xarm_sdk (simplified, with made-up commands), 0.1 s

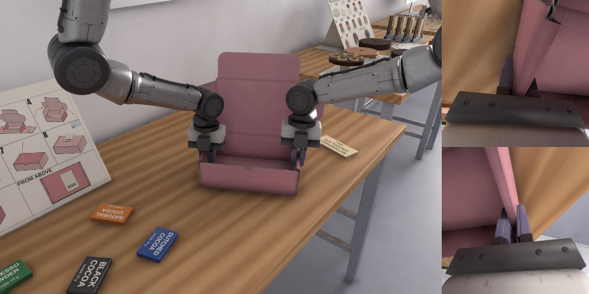R 56 -117 867, -2 2 -100, -47 -88 -1, 9. L 177 95 834, 0 0 -100, -47 -88 0, 12. Base. Camera -633 305 1351, 83 -25 -49, -30 -95 -1
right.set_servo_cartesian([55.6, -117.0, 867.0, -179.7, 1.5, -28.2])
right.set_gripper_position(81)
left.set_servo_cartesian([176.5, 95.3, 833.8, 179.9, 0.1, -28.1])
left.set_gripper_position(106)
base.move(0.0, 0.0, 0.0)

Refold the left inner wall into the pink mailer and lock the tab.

right.set_servo_cartesian([57.0, -118.8, 862.0, -179.9, 1.8, -28.3])
right.set_gripper_position(0)
left.set_servo_cartesian([177.5, 95.0, 827.5, 179.9, 0.1, -28.1])
left.set_gripper_position(95)
base.move(0.1, 0.0, 0.0)
